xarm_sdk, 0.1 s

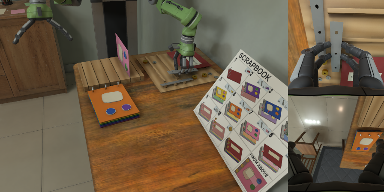R 497 -300 241, 34 0 -94, -23 97 -9, 126, tips 18 -101 127, 18 101 130, -18 102 128, -18 -103 128. L 452 294 43, 2 -9 -100, -98 -21 0, 23, tips 18 19 146, 18 -20 146, -18 -19 146, -18 20 146. Base. Camera 1462 -30 654, -80 11 -59, 14 99 0
right.set_servo_cartesian([497.1, -300.1, 241.0, -174.7, 19.1, -164.7])
right.set_gripper_position(850)
right.move_thumb(18.5, -101.2, 127.1)
right.move_index(18.4, 100.6, 129.7)
right.move_middle(-18.4, 102.4, 128.5)
right.move_ring(-18.4, -102.7, 128.3)
left.set_servo_cartesian([452.3, 294.2, 43.3, -179.7, -5.2, -78.1])
left.set_gripper_position(155)
left.move_thumb(18.1, 19.4, 145.7)
left.move_index(18.4, -19.5, 145.7)
left.move_middle(-18.4, -19.3, 145.6)
left.move_ring(-18.4, 19.6, 145.5)
base.move(0.0, 0.0, 0.0)

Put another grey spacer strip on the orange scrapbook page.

right.set_servo_cartesian([497.0, -300.4, 240.8, -174.7, 19.1, -164.7])
right.move_thumb(18.4, -101.3, 127.0)
right.move_index(18.4, 102.2, 128.2)
right.move_ring(-18.4, -102.1, 128.1)
left.set_servo_cartesian([466.6, 265.5, 61.6, -179.9, -4.9, -77.9])
left.set_gripper_position(55)
left.move_thumb(18.1, 11.7, 143.0)
left.move_index(18.4, -7.9, 141.8)
left.move_middle(-18.4, -7.6, 141.6)
left.move_ring(-18.4, 7.2, 141.6)
base.move(0.0, 0.1, 0.0)
